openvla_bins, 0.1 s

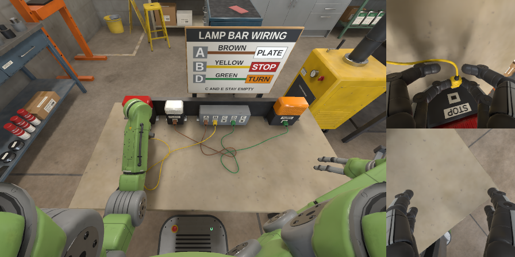R 538 169 541, 24 35 90, 79 48 -40, 126, tips 18 -74 147, 18 74 147, -18 74 147, -18 -74 147. L -264 24 756, -28 33 90, -96 -13 -25, 32, tips 18 24 131, 18 -24 131, -18 -4 141, -18 25 148. Base. Head 0 54. Camera 1490, 0 -58 -81

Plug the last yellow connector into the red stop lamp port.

128 128 128 128 128 128 255 128 128 128 128 128 128 128 128 128 128 128 128 128 128 129 139 131 129 63 128 128 128 128 128 128 128 128 128 128 128 128 128 128 128 128 128
